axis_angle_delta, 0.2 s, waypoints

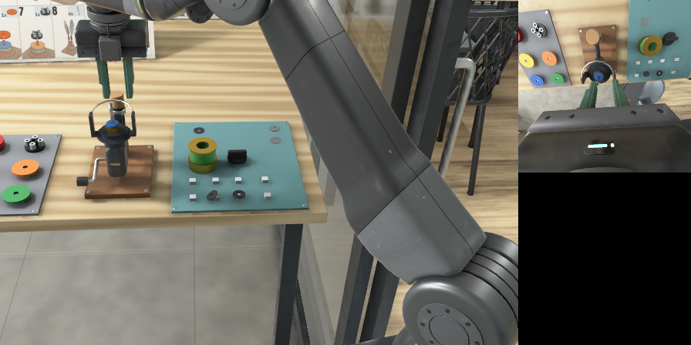R 663 322 197, 0 0 -100, -20 -98 0, 28. Base. Camera -300 378 734, 76 -25 -60, -29 -96 4

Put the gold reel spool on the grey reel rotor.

position: 0.4 -4.5 -0.2; rotation: -0.24 0.75 0.62 0.1; gripper: 6.8
base: 0.0 0.0 0.0
